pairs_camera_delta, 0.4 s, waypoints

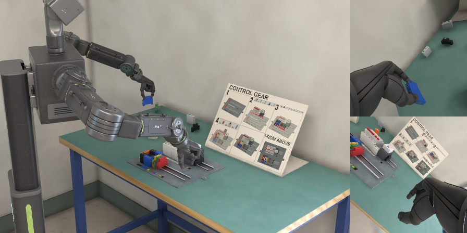R 43 167 1883, 0 93 36, 70 -26 66, 21, tips 12 16 104, 12 62 105, 5 37 62, -9 34 56, -18 33 50. L -133 -97 2622, 1 93 36, -86 19 -47, 16, tips 13 -19 105, 12 -58 105, 5 -37 55, -8 -34 50, -18 -33 45. Base. Camera 973, -1 -94 -35

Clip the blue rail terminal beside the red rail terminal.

R: position x=+0 y=+0 z=+0 grip=+1 thumb thumb_x=+0 thumb_y=+0 thumb_z=+0 index index_x=+0 index_y=+0 index_z=+0 middle middle_x=+0 middle_y=+0 middle_z=+0 ring ring_x=+0 ring_y=+0 ring_z=+0 little little_x=+0 little_y=+0 little_z=+0 | L: position x=+24 y=+17 z=-133 rotation rx=-0.3 ry=+1.5 rz=+0.3 grip=-15 thumb thumb_x=+1 thumb_y=-16 thumb_z=-4 index index_x=+3 index_y=+16 index_z=-4 middle middle_x=+0 middle_y=+0 middle_z=-1 ring ring_x=+0 ring_y=-1 ring_z=-2 little little_x=+0 little_y=-1 little_z=-2 | base forward=+0 left=+0 turn_left=+0.0
